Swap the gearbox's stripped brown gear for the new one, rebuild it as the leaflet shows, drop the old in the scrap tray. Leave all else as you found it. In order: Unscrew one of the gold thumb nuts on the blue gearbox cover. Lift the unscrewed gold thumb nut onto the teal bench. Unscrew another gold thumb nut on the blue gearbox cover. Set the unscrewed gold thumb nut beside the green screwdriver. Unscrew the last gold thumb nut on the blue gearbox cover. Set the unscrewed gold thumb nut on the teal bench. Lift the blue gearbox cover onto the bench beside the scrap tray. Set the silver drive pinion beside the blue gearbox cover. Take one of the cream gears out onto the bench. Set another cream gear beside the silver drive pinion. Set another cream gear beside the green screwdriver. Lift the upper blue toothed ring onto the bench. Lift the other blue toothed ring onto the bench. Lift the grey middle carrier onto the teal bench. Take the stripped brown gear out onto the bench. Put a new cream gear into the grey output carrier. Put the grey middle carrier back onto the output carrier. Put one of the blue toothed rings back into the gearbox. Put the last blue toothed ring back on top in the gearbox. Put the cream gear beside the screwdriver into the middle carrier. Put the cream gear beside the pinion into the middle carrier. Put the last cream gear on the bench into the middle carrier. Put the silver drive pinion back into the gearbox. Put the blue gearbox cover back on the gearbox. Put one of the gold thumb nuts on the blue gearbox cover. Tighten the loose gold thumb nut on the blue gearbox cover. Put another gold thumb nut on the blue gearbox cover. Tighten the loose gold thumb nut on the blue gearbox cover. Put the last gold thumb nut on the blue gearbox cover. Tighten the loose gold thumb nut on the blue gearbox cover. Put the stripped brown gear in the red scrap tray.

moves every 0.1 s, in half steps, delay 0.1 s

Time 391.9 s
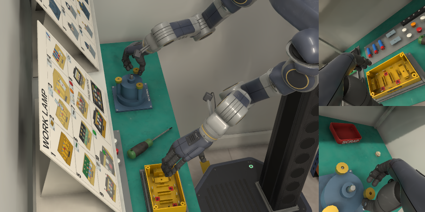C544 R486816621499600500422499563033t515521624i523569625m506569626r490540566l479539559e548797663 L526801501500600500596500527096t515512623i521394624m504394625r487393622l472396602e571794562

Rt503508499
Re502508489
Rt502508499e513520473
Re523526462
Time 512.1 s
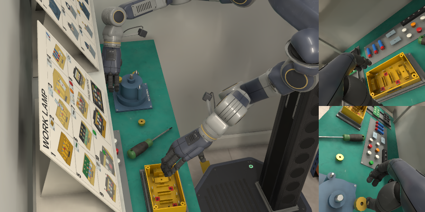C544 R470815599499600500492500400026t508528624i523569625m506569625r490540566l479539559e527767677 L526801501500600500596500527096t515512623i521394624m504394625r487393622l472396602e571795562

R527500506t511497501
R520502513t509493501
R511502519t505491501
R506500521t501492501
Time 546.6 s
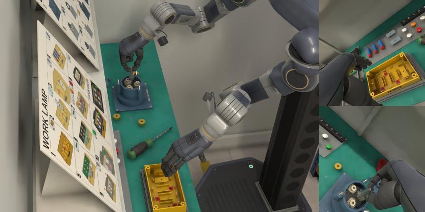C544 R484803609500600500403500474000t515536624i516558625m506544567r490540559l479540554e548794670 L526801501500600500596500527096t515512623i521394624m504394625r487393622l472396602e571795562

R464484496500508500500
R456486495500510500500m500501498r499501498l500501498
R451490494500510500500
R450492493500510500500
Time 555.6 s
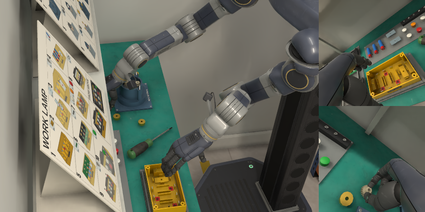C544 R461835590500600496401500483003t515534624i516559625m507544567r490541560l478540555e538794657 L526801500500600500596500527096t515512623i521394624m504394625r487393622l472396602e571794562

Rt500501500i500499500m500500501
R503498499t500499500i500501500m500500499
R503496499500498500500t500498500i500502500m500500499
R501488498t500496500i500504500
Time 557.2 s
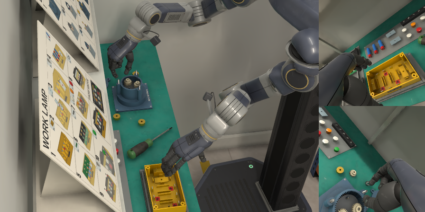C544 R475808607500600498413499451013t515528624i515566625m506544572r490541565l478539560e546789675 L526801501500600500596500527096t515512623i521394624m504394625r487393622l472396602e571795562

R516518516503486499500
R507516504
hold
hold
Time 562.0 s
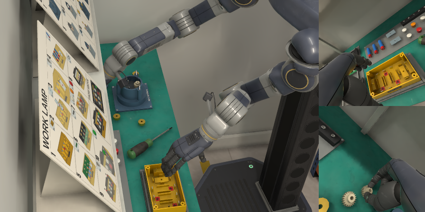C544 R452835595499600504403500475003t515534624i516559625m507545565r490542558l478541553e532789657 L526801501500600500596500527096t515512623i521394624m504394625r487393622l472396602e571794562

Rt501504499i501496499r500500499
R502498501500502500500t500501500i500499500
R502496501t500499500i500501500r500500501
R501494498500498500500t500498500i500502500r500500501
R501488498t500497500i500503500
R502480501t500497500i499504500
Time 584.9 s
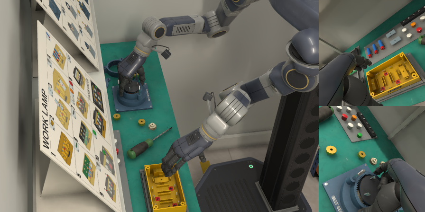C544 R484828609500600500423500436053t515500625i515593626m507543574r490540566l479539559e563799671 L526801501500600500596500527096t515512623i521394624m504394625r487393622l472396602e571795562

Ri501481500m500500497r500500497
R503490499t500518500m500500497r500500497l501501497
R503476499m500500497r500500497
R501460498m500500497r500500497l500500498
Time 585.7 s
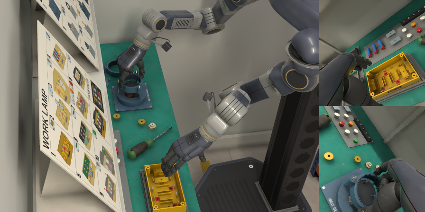C544 R484819609500600500423500436050t515502625i515591626m507543567r490540559l479539554e558796673 L526801501500600500596500527096t515512623i521394624m504394625r487393622l472396602e571795562

R503448499
R503458499m500501498r499501499l500501499e472476513
R500472500
R498482511
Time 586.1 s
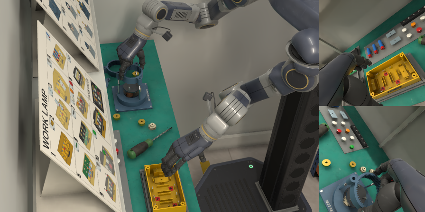C544 R484808609500600500423500436051t515502625i515591626m507544564r490541557l479540552e552792675 L526801501500600500596500527096t515512623i521394624m504394625r487393622l472396602e571795562

R492488526m500501499r500502499l500501499
R486494539
R485500545
R482504548
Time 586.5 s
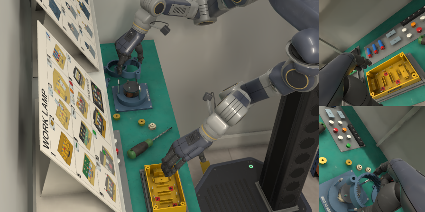C544 R482805614500600500423500436051t515502625i515591626m507545563r490543556l478542551e552790677 L526801501500600500596500527096t515512623i521394624m504394625r487393622l472396602e571795562

R482506548
R480510556
R475514570e514490519
R470520581e514488519
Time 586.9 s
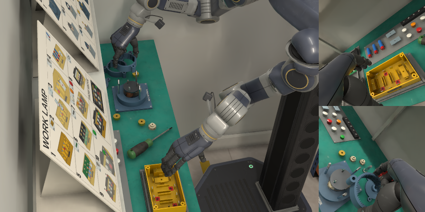C544 R478807624500600500423500436051t515502625i515591626m507545563r490543556l478542550e555790680 L526801501500600500596500527096t515512623i521394624m504394625r487393622l472396602e571794562

R470530585e513492513
R473544573e511500505
R482556553e511508498
R490554529502500501500
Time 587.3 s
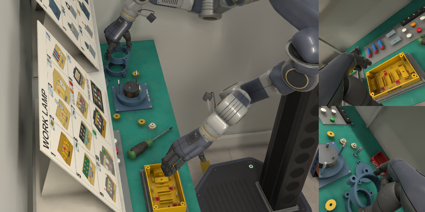C544 R470815643500600500423500436051t515502625i515591626m507545563r490543556l478542550e558789682 L526801501500600500596500527096t515512623i521394624m504394625r487393622l472396602e571794562

R497542512
R501524503
R503508499
hold
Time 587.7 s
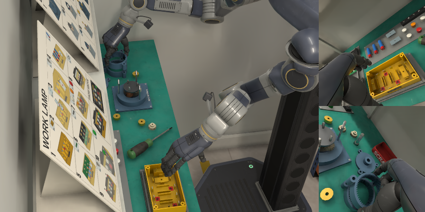C544 R468825647500600500423500436051t515502625i515591626m507545563r490543556l478542550e560791681 L526801501500600500596500527096t515512623i521394624m504394625r487393622l472396602e571795562

hold
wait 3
R504494498
hold
hold
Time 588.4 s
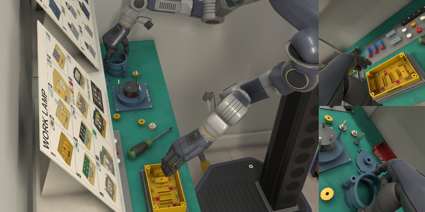C544 R469825647500600500423500436051t515502625i515591626m507545563r490543556l478542550e561791681 L526801501500600500596500527096t515512623i521394624m504394625r487393622l472396602e571795562

hold
R501504498
R501512498
R501514498
R501512498
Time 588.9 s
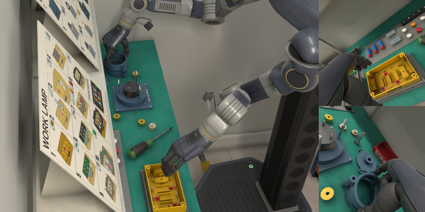C544 R469827647500600500423500436051t515502625i515591626m507545563r490543556l478542550e561792680 L526801501500600500596500527096t515512623i521394624m504394625r487393622l472396602e571795562

hold
hold
R503496499
hold
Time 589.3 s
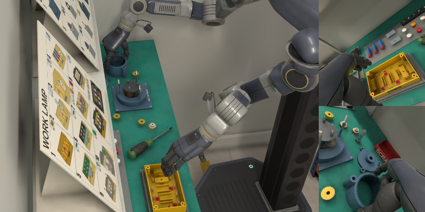C544 R468829647500600500423500436051t515502625i515591626m507545563r490543556l478542550e561792679 L526801501500600500596500527096t515512623i521394624m504394625r487393622l472396602e571795562

R504498498t500513500i501486500
Rt500504500i500495500
R503496499500502500500t500499500i500501500
Rt500498500i500503500
R501492498500498500500t500497500i500503500
R501484498t500496500i500504500
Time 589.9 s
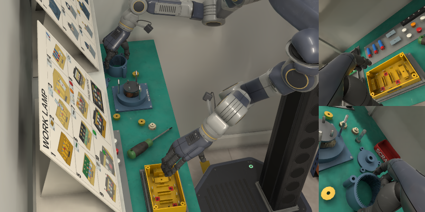C544 R468829647500600500422500437055t515500625i515593626m507545563r490543556l478542550e561793679 L526801501500600500596500527096t515512623i521394624m504394625r487393622l472396602e571795562

R503476499
R504474498i500503500m500499504r500498504l500498503
R506478492t500499500i500502500m500498507r500499504l500499503
R510476478t500499500i500502500m500498507r500498507l501498506
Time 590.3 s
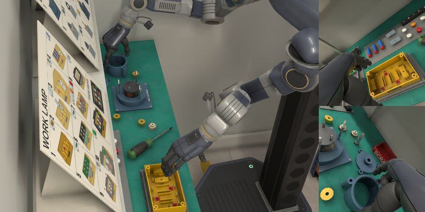C544 R469825647500600500423500436061t515496625i515598626m507545563r490543556l478542551e560791680 L526801501500600500596500527096t515512623i521394624m504394625r487393622l472396602e571795562

R515472467t500499500m500500507l501499503
R519472457t500499500r500500504l501498503e496498502
R519474453m499500504r500500502l501499503e497498501
R519476453r500500502e495500497
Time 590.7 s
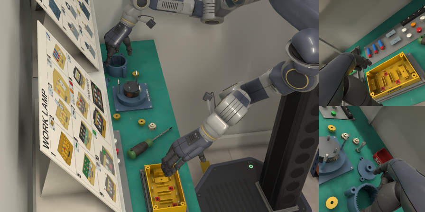C544 R471820641500600500423500436062t515494625i515600625m507544572r490541563l479539556e560791680 L526801501500600500596500527096t515512623i521394624m504394625r487393622l472396602e571795562

R523476448l500500502
R528472437r500500502
R531468427r500499501
R529470431
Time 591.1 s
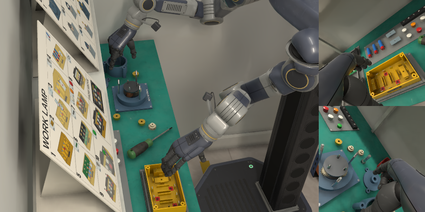C544 R476814629500600500423500436062t515494625i515600625m506543574r490541565l479539559e558792679 L526801501500600500596500527096t515512623i521394624m504394625r487393622l472396602e571794562

R525474440
R525480444e478496493
R523486448e478496493
R519496457
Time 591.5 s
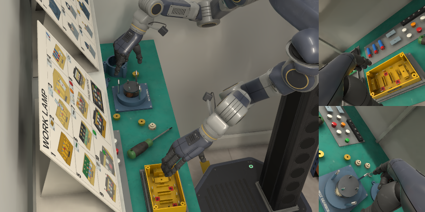C544 R481809616500600500423500436062t515494625i515600625m506543574r490540566l479539559e554792677 L526801501500600500596500527096t515512623i521394624m504394625r487393622l472396602e571794562

R513506470
R508506484
hold
hold
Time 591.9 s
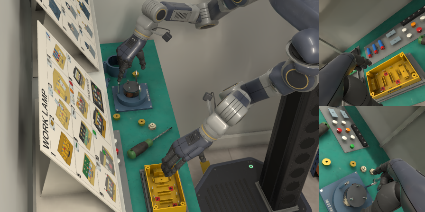C544 R484809609500600500423500436062t515494625i515600625m506543574r490540566l479539559e553793675 L526801501500600500596500527096t515512623i521394624m504394625r487393622l472396602e571795562

hold
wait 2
R502500501
hold
hold
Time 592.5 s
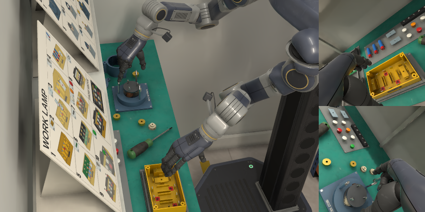C544 R484809609500600500423500436062t515494625i515600625m506543574r490540566l479539559e553793675 L526801501500600500596500527096t515512623i521394624m504394625r487393622l472396602e571794562

hold
R503522499t500508500i500492500
R503544499t500502501i500498501
R501552498t500508501i501493501m501500498r500501499l500501499
R501550498t499502499i500498499m501500500r500501500l500500501
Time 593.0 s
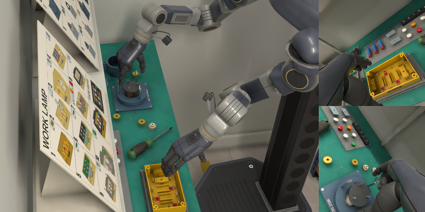C544 R484814609500600500423500436055t515499625i515595626m506543574r490540566l479539559e556795673 L526801501500600500596500527096t515512623i521394624m504394625r487393622l472396602e571795562

R503544499t500506499i500494499
R503536499t500499499r500500501e518508495
R503520499t500502500
Rt500504500i500498500
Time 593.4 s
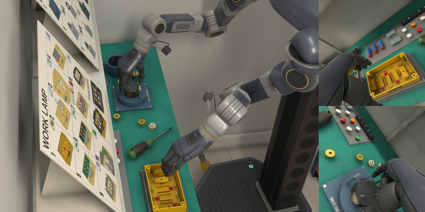C544 R484824609500600500423500436049t515503625i515590626m507543574r490541566l478539560e561799671 L526801501500600500596500527096t515512623i521394624m504394625r487393622l472396602e571794562

Rt500512500i500490501m500500498r500500498l501501498
Rt500500499i500498500m499500500r500499500l501500500
Rt500505500i500493500m500500498r500500498l500501498
Rt500503500i500500499m500500501r500500501l500500501
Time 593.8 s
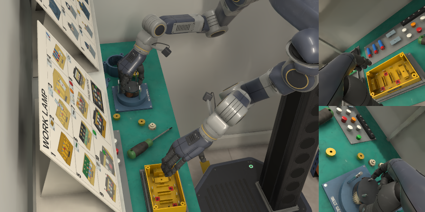C544 R484825609500600500423500436039t515510625i515584626m507543573r490540565l479539559e562799671 L526801501500600500596500527096t515512623i521394624m504394625r487393622l472396602e571794562

Rt500504500i500497499
Rt500503500i500496500
Rt500498500i500495500
Rt500502500i500497500
Rt501508500i501493500m500500498r500500498l500500498
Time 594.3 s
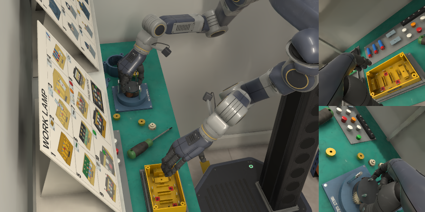C544 R484825609500600500423500436037t515510625i515582625m506543574r490540566l479539560e562799671 L526801501500600500596500527096t515512623i521394624m504394625r487393622l472396602e571794562

Rt501514499i501490499m500500497r500500497
R502496501m500500497l501500497
R501484498t500513499i501489499m500500497r500500497l501501497
R501468498i501488499m500500497r500500497
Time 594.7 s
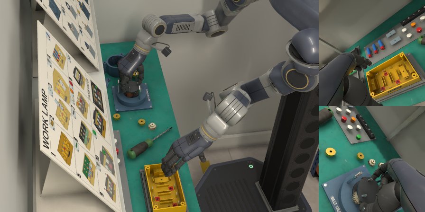C544 R484825609500600500423500436036t515512625i515581625m507543571r490540563l479539557e562799671 L526801501500600500596500527096t515512623i521394624m504394625r487393622l472396602e571794562

R503454499500498500500m500500497l500500498
R503440499500496500500m500500497r500500497l500500498
R503424499500494500500
R506414494500490500500t501512499m500500497r500500497l500501498
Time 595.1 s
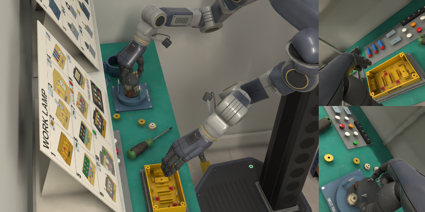C544 R484814609500600500425500434036t515512625i515581625m507543567r490540560l479540554e557796673 L526801501500600500596500527096t515512623i521394624m504394625r487393622l472396602e571794562

R524426482500480500500e455464521
R542452470500472500500e472476513
R554498459500470500500m500501498r499501498l500501498e501502498
R563538453500470500500e526524486
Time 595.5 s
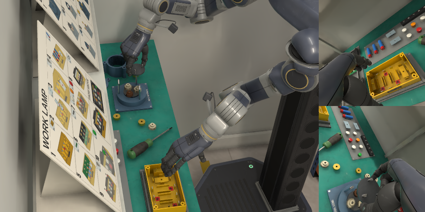C544 R490801605500600500436500423036t515512625i515581625m507543565r490540558l479541553e548789677 L526801501500600500596500527096t515512623i521394624m504394625r487393622l472396602e571795562

R564558451500470500500e538534482
R560560453500472500500m500501499r500502499e539532481
R554558459500474500500e538526482
R548556464500476500500e536522486
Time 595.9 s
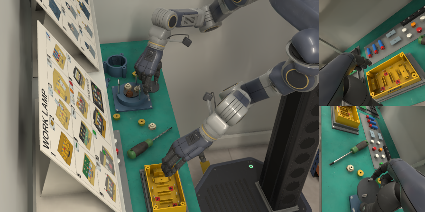C544 R503814595500600500454500411036t515512625i515581625m507545563r490542556l478542551e555795673 L526801501500600500596500527096t515512623i521394624m504394625r487393622l472396602e571794562

R542558470500480500500e532518488
R533558476500484500500e527514492
R522546486498488499500
R511532495500492500500
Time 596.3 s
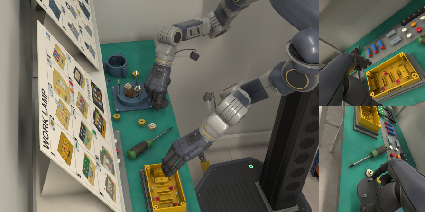C544 R511827589500600500468500405036t515512625i515581625m507545563r490543556l478542551e563799670 L526801501500600500596500527096t515512623i521394624m504394625r487393622l472396602e571794562

R504516498
hold
hold
hold
R502506501
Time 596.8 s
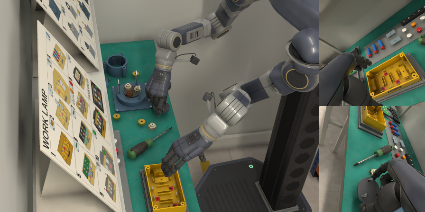C544 R511830588500600500470500405036t515512625i515581625m507545563r490543556l478542551e564800670 L526801501500600500596500527096t515512623i521394624m504394625r487393622l472396602e571794562

R502514501
R502516501
R502514501
R503508499
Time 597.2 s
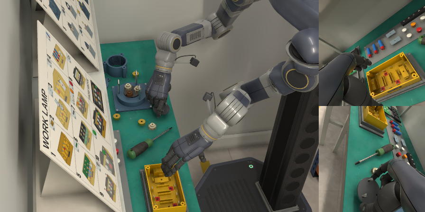C544 R511832588500600500470500405036t515512625i515581625m507545563r490543556l478542551e566800670 L526801501500600500596500527096t515512623i521394624m504394625r487393622l472396602e571794562

hold
hold
R503498499500502500500t501509499i500491499
Rt500503500i500497500
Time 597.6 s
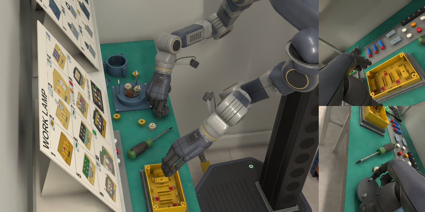C544 R511834588500600500470500405036t515512625i515581625m507545563r490543556l478542551e566800670 L526801501500600500596500527096t515512623i521394624m504394625r487393622l472396602e571794562

Rt500499500i500501500
R502494501t500498500i501502500
R502486501500498500500t500497500i500503500
R503480499t500496500i500504500
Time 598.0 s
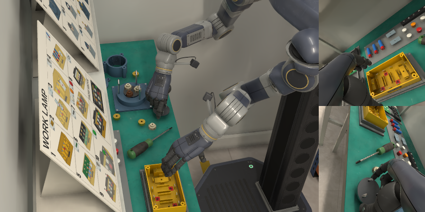C544 R511833588500600500469500405039t515510625i515583625m507545563r490543556l478542551e566800670 L526801501500600500596500527096t515512623i521394624m504394625r487393622l472396602e571794562

R503478499t500495500i500506500m500499505r500500503l500500503
R502480501m500499506r500499504l500499503
R500488500m500500506r500498507l501498506
R501496498m500500506r500499504l500499504
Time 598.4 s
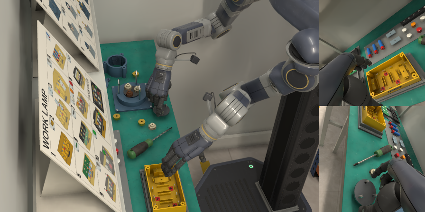C544 R511829589500600500470500405046t515505625i515589625m507544567r490542558l478541553e564799670 L526801501500600500596500527096t515512623i521394624m504394625r487393622l472396602e571794562

R503498499m500499505r500501504l500500503
Rm500499504r500500502l500500502
R502498501t500503500i500496500r500499503l501499503
R500488500500498500500t500511500i500488500
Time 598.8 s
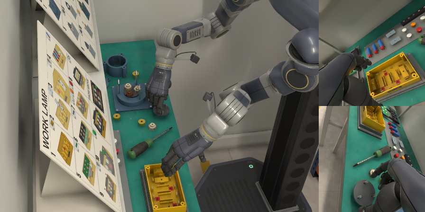C544 R511829588500600500470500405047t515504625i515589625m507543573r490542564l478540557e564799670 L526801501500600500596500527096t515512623i521394624m504394625r487393622l472396602e571794562

R499476502500496500500i500488500r500499502
R488460507500488500500t500510500i500488500
R476448515500482500500t500509500i500488500
R458448523500474500500t500509500i500488500
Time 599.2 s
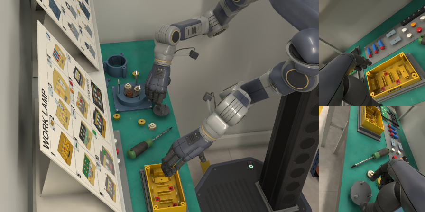C544 R510824589500600500474500403030t515515625i515577625m507543574r490540566l479539560e560797671 L526801501500600500596500527096t515512623i521394624m504394625r487393622l472396602e571794562

R444452530500468500500t500509500i500492500
R440458532500468500500t500510500i500494500
R441466531500470500500t500503499i500496499r500500499l500500499
R447474529500472500500t501507498i501490498m500500498r500500498l500500498
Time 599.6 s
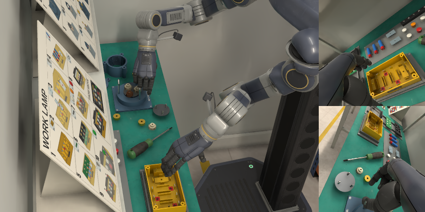C544 R499813595500600501496501400014t515525625i515566626m507543574r490540566l479539560e544788675 L526801501500600500596500527096t515512623i521394624m504394625r487393622l472396602e571794562

R452480526500476500500t500501500i500498500m500500501r499500500l500500499
R456484523500476500500t500505499i500496499m499500500r500500499
R458490523500476500500t499499501i499504501m500500501r500500501l500500501
R469500518499482502500t500501500
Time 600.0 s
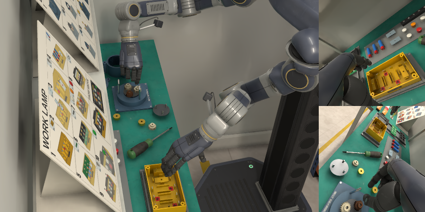C544 R487809601500600500516500401007t515530624i516560625m506543574r490540565l479539559e534779675 L526801501500600500596500527096t515512623i521394624m504394625r487393622l472396602e571794562

R482506509499488502500
R492506504500494500500
Ri500501500
hold
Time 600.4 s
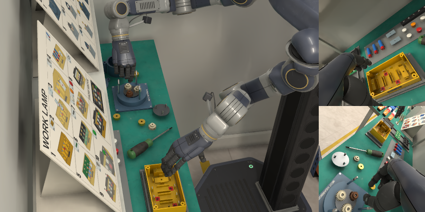C544 R482809604500600500526500403007t515530624i515562625m507543574r490540566l478539559e530777673 L526801501500600500596500527096t515512623i521394624m504394625r487393622l472396602e571794562

hold
R503518499
R503536499e506510499
R503542499e508512498
